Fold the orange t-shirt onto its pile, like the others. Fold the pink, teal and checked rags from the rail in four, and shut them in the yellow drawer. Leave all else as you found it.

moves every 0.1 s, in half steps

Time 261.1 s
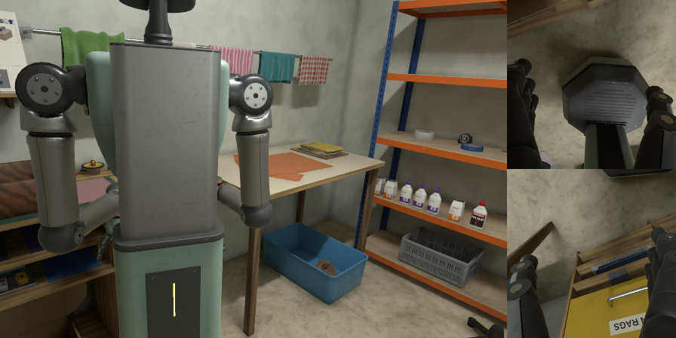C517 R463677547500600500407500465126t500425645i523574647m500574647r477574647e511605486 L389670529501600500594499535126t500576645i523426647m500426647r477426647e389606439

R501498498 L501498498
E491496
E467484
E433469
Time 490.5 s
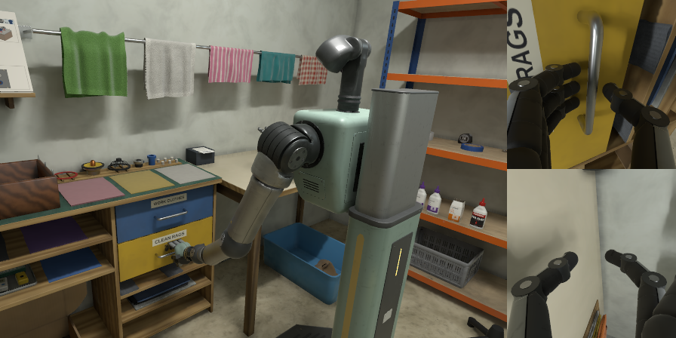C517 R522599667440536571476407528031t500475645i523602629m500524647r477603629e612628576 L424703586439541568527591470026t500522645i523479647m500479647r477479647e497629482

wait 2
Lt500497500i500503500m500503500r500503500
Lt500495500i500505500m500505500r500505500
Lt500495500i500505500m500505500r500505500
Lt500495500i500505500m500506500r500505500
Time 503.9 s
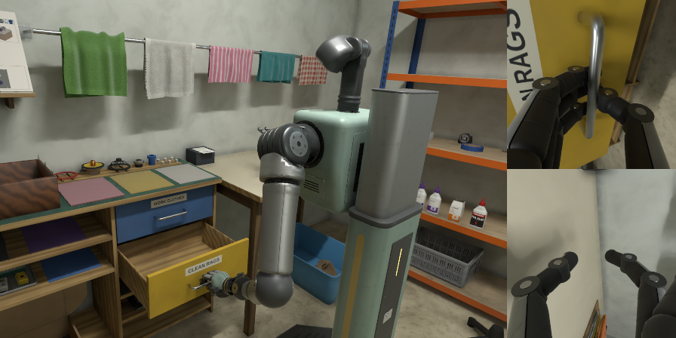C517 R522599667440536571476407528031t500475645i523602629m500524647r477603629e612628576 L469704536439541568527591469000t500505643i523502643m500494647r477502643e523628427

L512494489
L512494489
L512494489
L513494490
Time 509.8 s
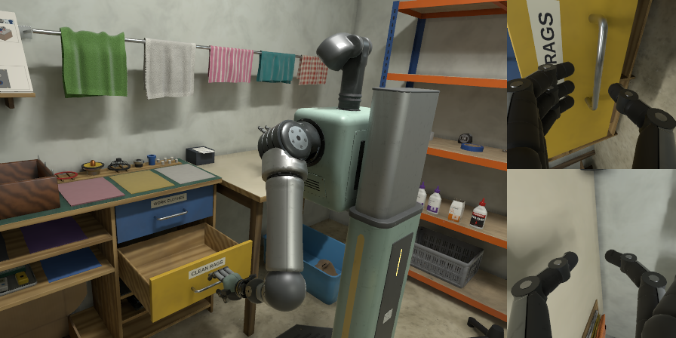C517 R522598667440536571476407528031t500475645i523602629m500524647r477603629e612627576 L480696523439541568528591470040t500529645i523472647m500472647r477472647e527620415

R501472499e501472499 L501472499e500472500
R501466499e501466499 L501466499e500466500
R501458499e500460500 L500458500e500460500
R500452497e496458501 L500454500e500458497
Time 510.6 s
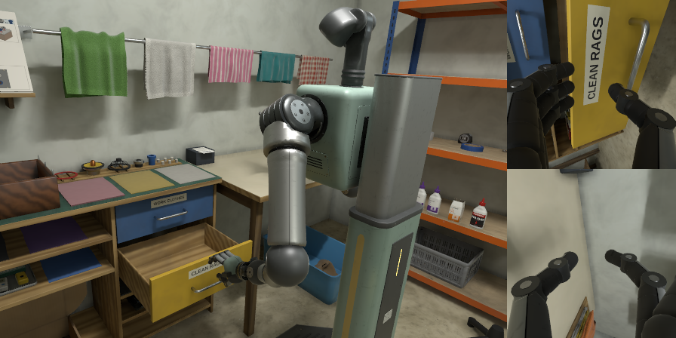C517 R522580667440536571477407528031t500475645i523602629m500524647r477603629e610610577 L480679523439541568528591470040t500529645i523472647m500472647r477472647e527603414

R501458499e500460500 L500456500e500460500
R501458499e500460500 L500460500e500460500
R501460499e500460500 L500460500e500460500
R501460499e501460499 L501460499e500460500
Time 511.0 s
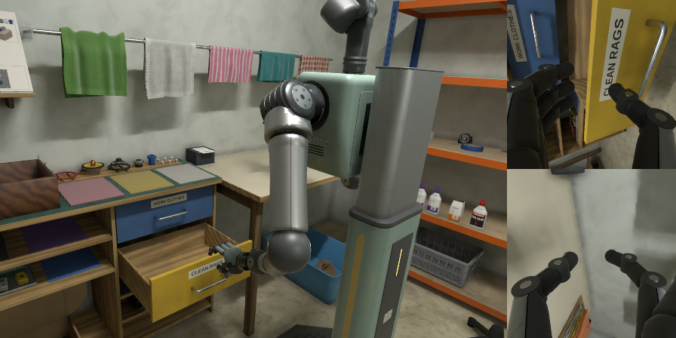C517 R522570667440536571476407528031t500475645i523602629m500524647r477603629e610601577 L480669523439541568528591470040t500529645i523472647m500472647r477472647e527594414

R501458499e500458500 L501458499e500458500
R500458497e503458500 L501460499e500460500
R501454499e500458500 L500456500e500458500
R501456499e500458500 L500458500e500458500
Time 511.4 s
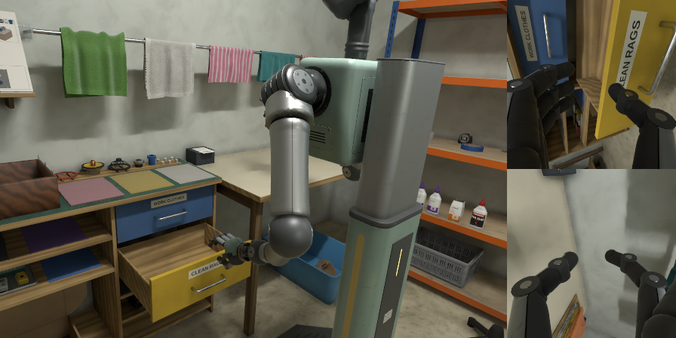C517 R522562667440536571476407528031t500475645i523602629m500524647r477603629e610592577 L480661523439541568528591470040t500529645i523472647m500472647r477472647e527585414

R501454499e499458501 L500454500e499456499
R501458499e500458500 L501458499e500458500
R501458499e503458500 L501458499e500458500
R501458499e500458500 L501458499e500458500
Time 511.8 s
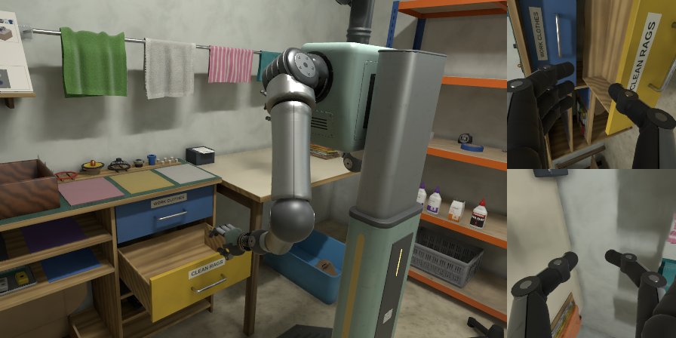C517 R522553667440536571476407528031t500475645i523602629m500524647r477603629e611583577 L480652523439541568528591470040t500529645i523472647m500472647r477472647e527576414

R501456499e500458500 L500456500e500458500
R501454499e499458501 L501456499e500458497
R500456497e500460500 L501458499e499460499
R501458499e500458500 L501460499e500458500
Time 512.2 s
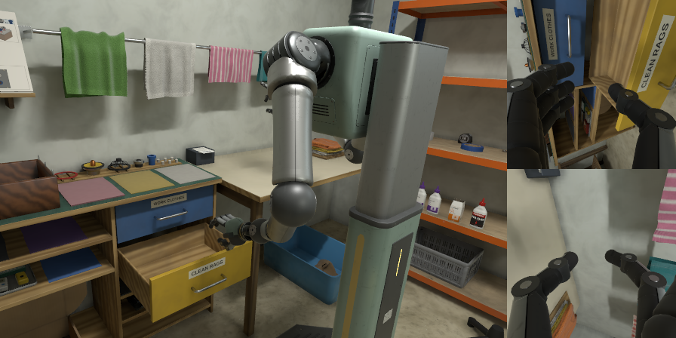C517 R522543667440536571476407528031t500475645i523602629m500524647r477603629e610574577 L480641523439541568528591470040t500529645i523472647m500472647r477472647e527567414

R503458497e501458499 L499458499e500458500
R503456497e500458500 L500456500e500458500
R501458499e501458501 L501460499e500460500
R501458499e501460501 L501460499e500460500
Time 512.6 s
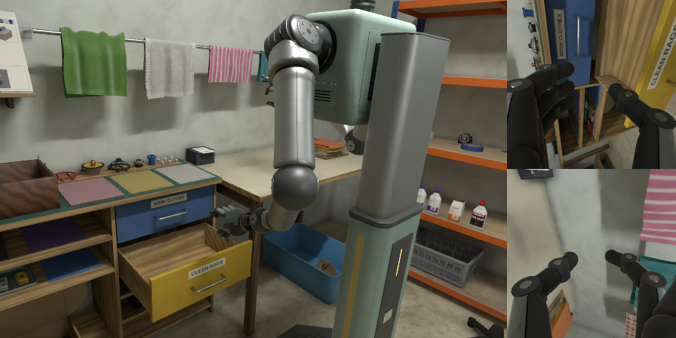C517 R522535667440536571476407528031t500475645i523602629m500524647r477603629e611565577 L480634523439541568528591470040t500529645i523472647m500472647r477472647e527558414

R501458499e500460500 L501458499e500460500
R501458499e500460500 L501458499e500460500
R501456499e500458500 L501458499e500458500
R501456499e500458500 L500458500e500458500
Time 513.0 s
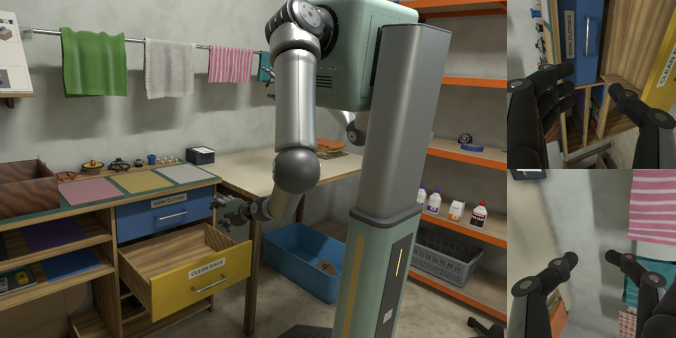C517 R522525667440536571476407528031t500475645i523602629m500524647r477603629e610556577 L480624523439541568528591470040t500529645i523472647m500472647r477472647e527549414

R500456497e500458500 L500456500e500458500
R500458497e500458500 L501456499e500458500
R501458499e501458501 L501458499e500458500
R503458497e503458500 L501460499e500458500
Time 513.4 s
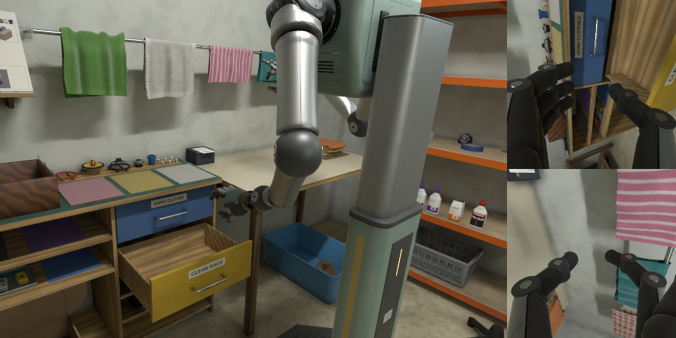C517 R522517667440536571476407528031t500475645i523602629m500524647r477603629e611547577 L480616523439541568528591470040t500529645i523472647m500472647r477472647e527540414

R503460497e504458499 L501462499e500460503
R501468499e507460496 L501468499e500462506
R501474499e504470499 L500474500e500470503
R501482499e503482500 L499484499e500482500
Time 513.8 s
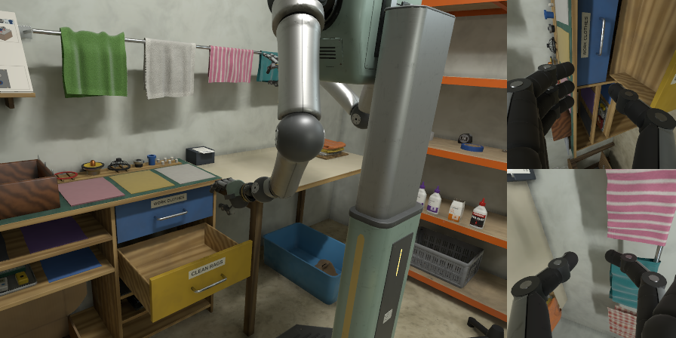C517 R522510667440536571477407528031t500475645i523602629m500524647r477603629e612539576 L480609523439541568528591470040t500529645i523472647m500472647r477472647e528532415

R500490497e499492501 L500492497
Re499498501
hold
L501496499
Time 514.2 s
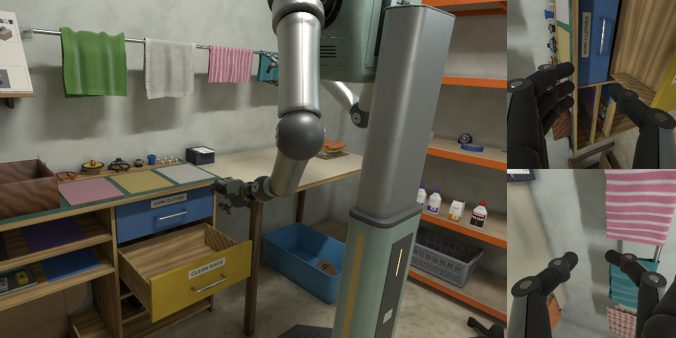C517 R522510667440536571476407528031t500475645i523602629m500524647r477603629e612538576 L480608523439541568528591470040t500529645i523472647m500472647r477472647e528531415

hold
hold
Lt500503501i500496501m500498501r500496501
Lt500514504i500483502m500487503r500483502
Lt500526504i500457500m500470503r500458500
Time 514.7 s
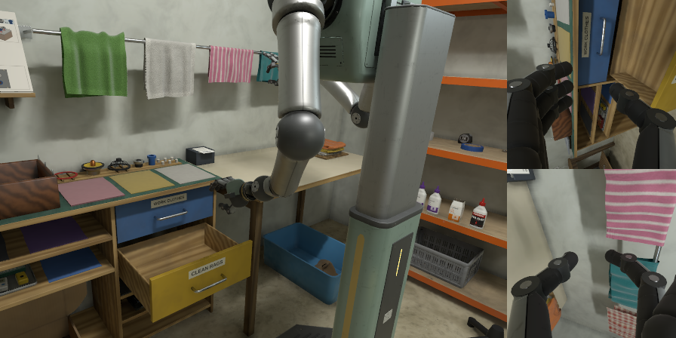C517 R522510667440536571476407528031t500475645i523602629m500524647r477603629e612538576 L480608523439541568528591470047t500533646i523467648m500469648r477467648e528531415

Lt500537501i500435485m500461500r500436485
Lt500533498i500446481m500467497r500446481
Lt500522496
Lt500513496i500486490r500486490
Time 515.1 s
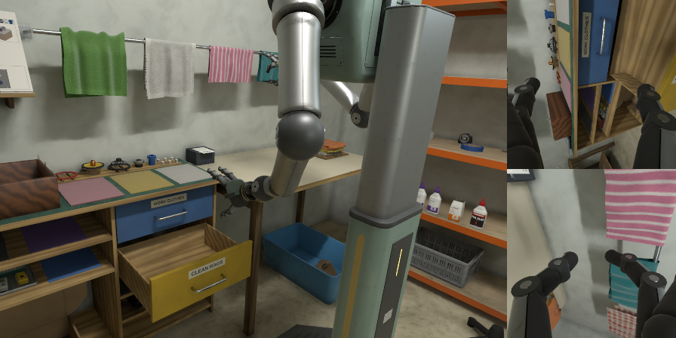C517 R522510667440536571476407528031t500475645i523602629m500524647r477603629e612538576 L480608523439541568528591470123t500569648i523404634m500429648r477404634e528531415

Li500494496
Li500497498
R500494497 L500488506500502500500t500501499m500501500
R497490494 L497472517t500494502i500501501m500511503r500502502
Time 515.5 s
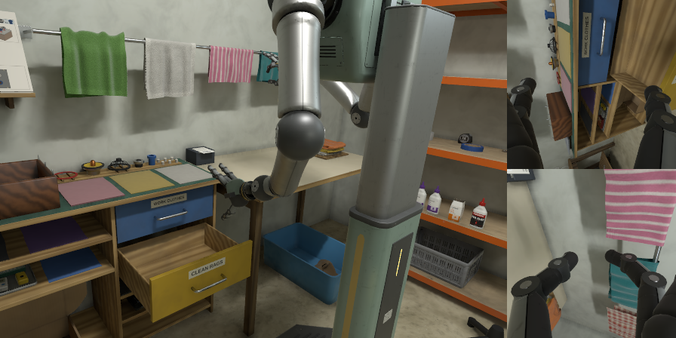C517 R522509667440536571476407528031t500475645i523602629m500524647r477603629e611538576 L480607524439541568527591470126t500574645i523397629m500427647r477398629e527531415

R492486491 L491454528t500500499i500501500m500501500r500500499
R487482490 L488438537t500497499m500502499
R486480488499500499500 L486428544499502499500t500498499i500499499m500500498
R486480488 L488428545t500496500
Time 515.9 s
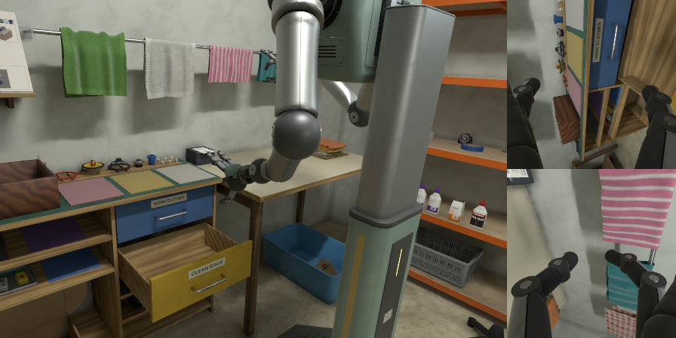C517 R519506665440537571476407528031t500475645i523602629m500524647r477603629e609537578 L477595531440542568528591469121t500571645i523401632m500432647r477401632e525531414

R486480488499498499500 L485426545t500496499m500503499
R486480488 L485426545500502500500t500496500m500504500
R486480488 L485426545t500494500m500504500r500496496
R485480490499500499500 L485428545499502499500t500496500m500505500
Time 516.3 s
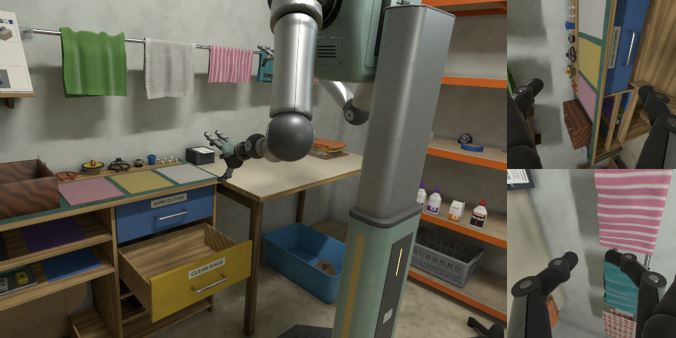C517 R515502663440538570475407528031t500475645i523602629m500524647r477603629e605536579 L474579541441542569528591468112t500566645i523400631m500436647r477402633e523533417

R486480491 L485428545t500495500m500507500
R485480490497500500500 L484428544t500493500m500504500
R486480488 L485428545500500500500t500491500m500505500e486522544
R486480488499500499500 L485428545m500505500
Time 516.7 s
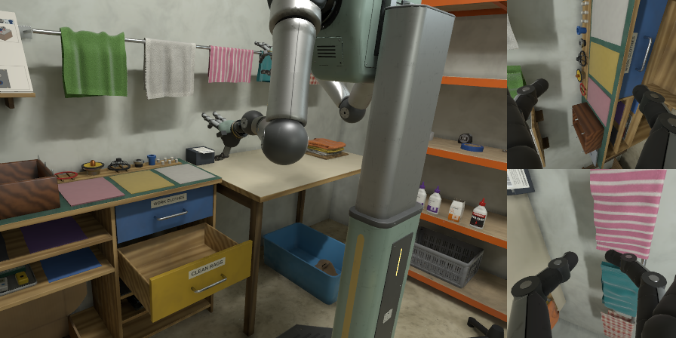C517 R512498661440539570475408530031t500475645i523602629m500524647r477603629e601534581 L470564551442543569528590467099t500558645i523399631m500442647r477402633e521537425

R485480490 L482426545499500499500t500493500
R485482490499500499500 L481428546m500505500
R486480491 L481428546t500494500m500505500
R485480490499500499500 L481428543t500500499m500505500
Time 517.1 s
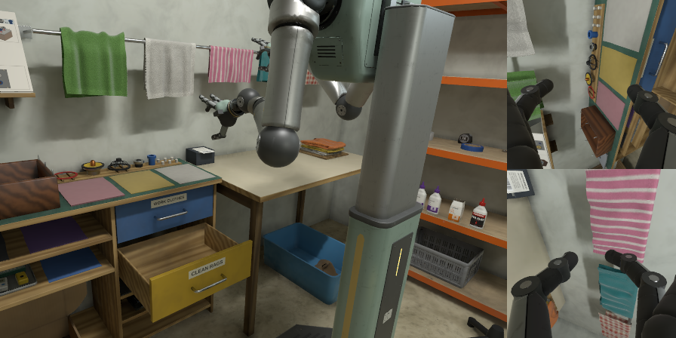C517 R508495660441541569474409531031t500475645i523602629m500524647r477603629e598532584 L466549562443544569529590466087t500552645i523399631m500448647r477402633e519542438

R486482488499500499500 L481426543500500500500t500498500m500505500
R486480488499500499500 L479428545499500499500m500505500
R483480488499500499500 L479428545t500498500m500505500
R485480490499500499500 L479430545t500497500m500505500
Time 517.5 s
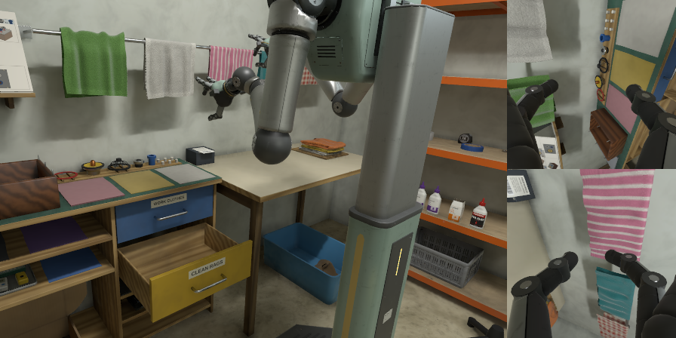C517 R505491658441542569472409532031t500475645i523602629m500524647r477603629e594530587 L461533571443545569529589466080t500551645i523399631m500454647r477402633e516545458

R485482490499500499500t500499500 L479428545t500494500m500505500
R483480488 L479428542497498500500t500496500m500505500
R483480488499500499500 L478428541t500494500m500505500
R483478488 L478428543t500493500m500504500e467464621
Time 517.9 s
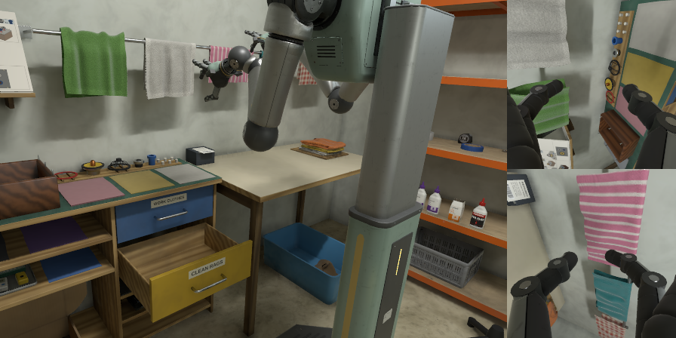C517 R501488656442543569472410533032t500474645i523602629m500524647r477603629e590527589 L457520580443546568530589465071t500547645i523399631m500459647r477402633e509542482

R487484490497500500500 L484444532t500496500i500499499m500510499r500496497e471466591
L496472513t500501500i500498498m500501500r500495496e447474532
R500496494 L499492499t500499500m500499500e421480490
Lt500497500i500497497e416478476
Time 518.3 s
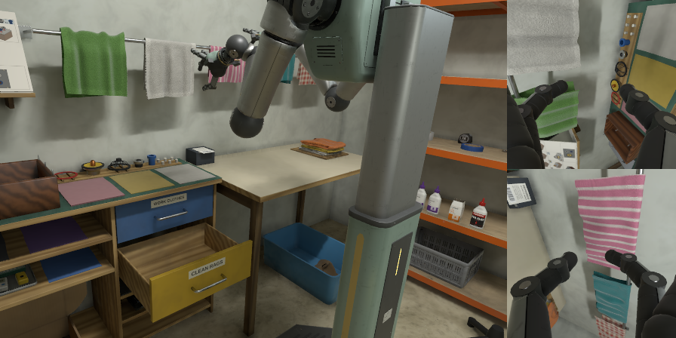C517 R499486655442545568471410534032t500474645i523602629m500524647r477603629e588525589 L455511587443546568529589465062t500543645i523400631m500463646r477398630e498537492

Le418472476
Le424468476
Li500496497e430468476
Le438468476
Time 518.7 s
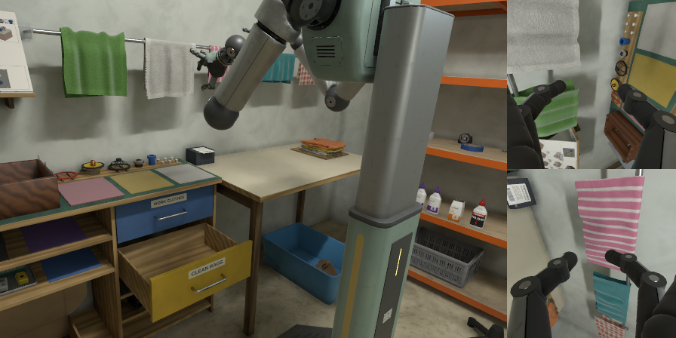C517 R499485655442545568471410534032t500474645i523602629m500524647r477603629e588525589 L454511586443546568529589465061t500540645i523399631m500462646r477398630e480530486

Li500498498e450472476
L504494496e464478477
Le472484477
Le481492477
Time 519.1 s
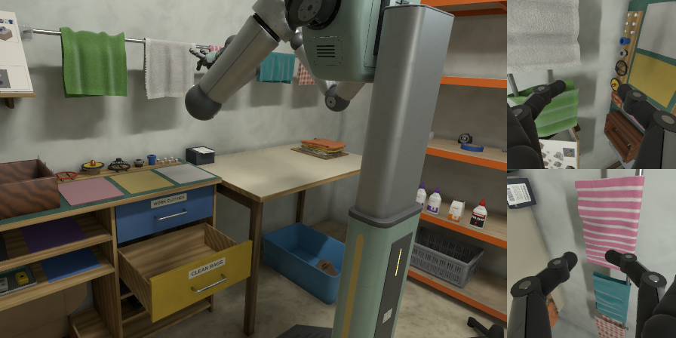C517 R499485655442544568471410534032t500474645i523602629m500524647r477603629e588525589 L454511586443546568530589464061t500540645i523397629m500462646r477398630e470523481

Le488496479
L506496497501500499500e493500479
Le499502479
Le500504480
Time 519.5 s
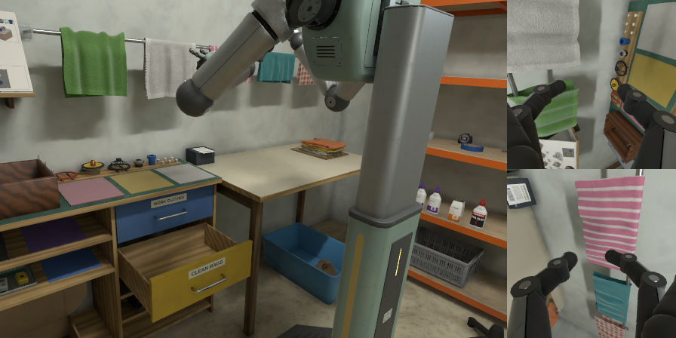C517 R499485655442545568471410534032t500474645i523602629m500524647r477603629e588525589 L454511586443546568530589465061t500540645i523397629m500462646r477398630e465521476

Le502504482
L507496499m500501500e505508485
R496492496 L501476513t500499500m500502500r500499499e517516509
R487482493499500499500t500501500 L491448531t500492499i500503503m500512499r500501500e534524547
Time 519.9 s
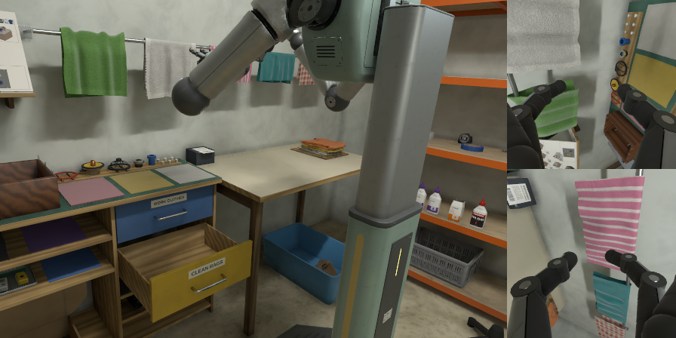C517 R498485655442545568471410534032t500474645i523602629m500524647r477603629e587525590 L454509587443546568530589465060t500540645i523397629m500463646r477398630e464520473

R482476490t500500499m500501500 L484430541499500499500t500498499i500501500m500502500r500499499
R480476488499500499500 L481428543t500496500m500502500
R480474488497500497500 L481426543t500499500i500499499m500501500
R478470485 L478424541499500499500t500493499i500499499m500512498r500499499
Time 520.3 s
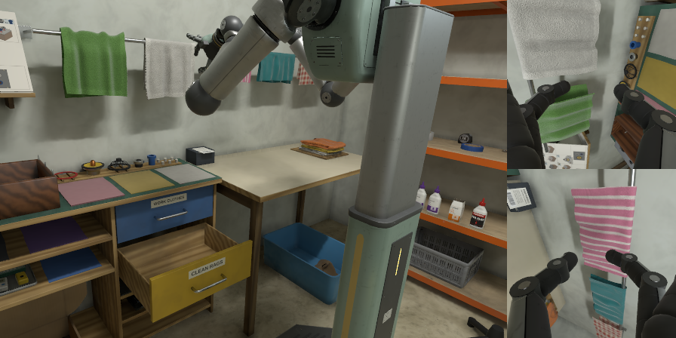C517 R495481653443546568470411535032t500474645i523602629m500524647r477603629e582521592 L450496595443548567531588464051t500536645i523401632m500467646r477400632e470521489

R475470483499498499500 L477424539t500498500i500496497m500501500r500498498
R479470484499500499500 L477426539t500496500m500502501
R480470485497500497500 L478432535500500500500t500496500m500500501r500497497
R479472487 L481436532m500503500
